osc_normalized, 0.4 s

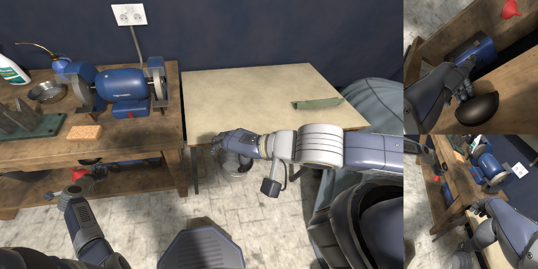R 316 -116 981, 11 12 -99, 69 71 17, 80, tips 15 0 125, 21 94 125, 4 94 126, -12 94 122, -28 96 107. L 524 439 721, 100 9 0, 0 0 100, 0, tips 64 -96 80, 20 -33 103, 6 -33 94, -8 -31 95, -22 -29 72. Base. Head -8 53. Camera 104 -11 1402, 59 -8 -80, -14 -99 0

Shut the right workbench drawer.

[0.000, 0.000, 0.000, 0.000, 0.000, 0.000, -0.66, 0.000, 0.000, 0.000, 0.000, 0.000, 0.000, 0.000, 0.000, 0.000, 0.000, 0.000, 0.000, 0.000, 0.000, 0.000, 0.038, 0.001, -0.003, 0.000, 0.000, 0.000, 1.00, 0.000, 0.000, 0.000, 0.000, 0.000, 0.000, 0.001, 0.000, -0.007, 0.000, 0.000, 0.000, 0.000, 0.000, 0.000, 0.000, 0.000, 0.000, 0.000, 0.000]
